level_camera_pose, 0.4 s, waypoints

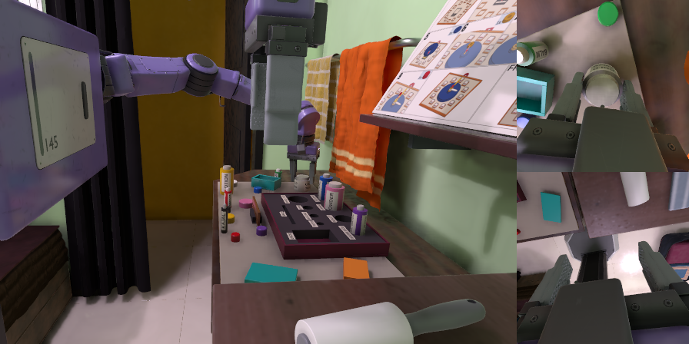R 14 35 337, 0 100 0, 14 0 -99, 94. L 158 281 1038, 7 98 16, 92 0 -38, 52. Base. Camera 333, 1 25 97, 100 -4 0
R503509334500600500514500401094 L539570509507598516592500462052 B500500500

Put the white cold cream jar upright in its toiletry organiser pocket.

L533561502506599516592500462046 B500500499
